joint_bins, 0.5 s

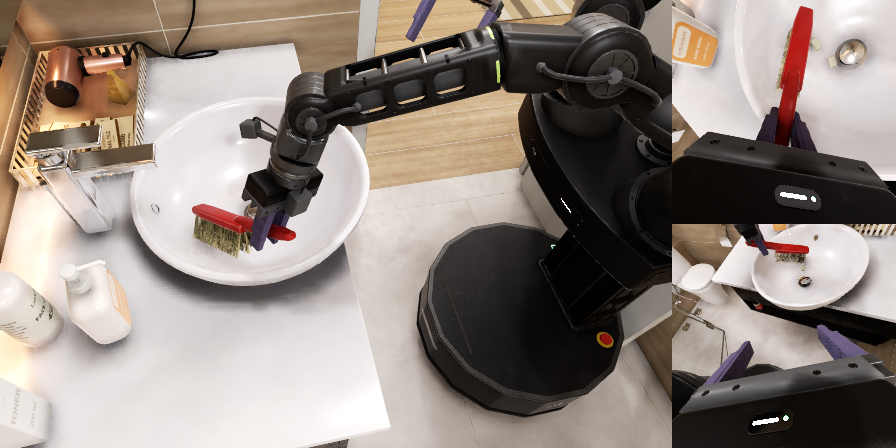R joints 32 -35 2 147 33 47 94, 358 -237 1017, 54 41 -74, 55 -83 -6, 110. L joints -37 69 -43 53 11 54 133, 728 45 894, 34 10 -94, -80 -49 -34, 22. Torso joints 522. Camera 708 469 1535, -13 -55 -82, -98 20 2

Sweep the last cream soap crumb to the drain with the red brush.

128 128 128 128 128 128 128 255 120 125 132 151 130 112 129 0 128
